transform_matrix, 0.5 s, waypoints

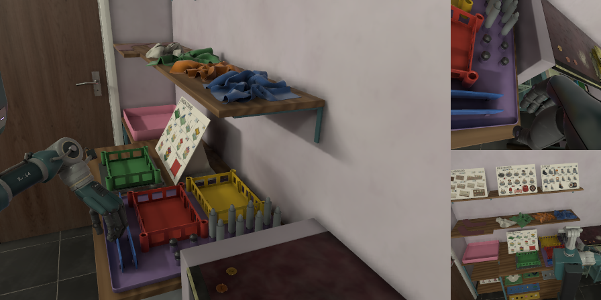R 406 -244 143, -9 -7 -99, 93 -36 -6, 30, tips 15 25 125, 21 69 125, 4 69 125, -12 70 122, -27 72 109. Base. Camera 538 -1034 679, 20 90 -38, 98 -21 1
matrix: 0.354 0.931 -0.089 0.406 0.931 -0.360 -0.065 -0.244 -0.093 -0.060 -0.994 0.143; gripper: 0.030; thumb: 0.015 0.025 0.125; index: 0.021 0.069 0.125; middle: 0.004 0.069 0.125; ring: -0.012 0.070 0.122; little: -0.027 0.072 0.109
base: 0.000 0.000 0.000

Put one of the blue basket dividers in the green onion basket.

matrix: 0.338 0.938 0.076 0.392 0.941 -0.337 -0.024 -0.158 0.003 0.079 -0.997 0.115; gripper: 0.029; thumb: 0.015 0.025 0.124; index: 0.021 0.069 0.126; little: -0.027 0.072 0.110
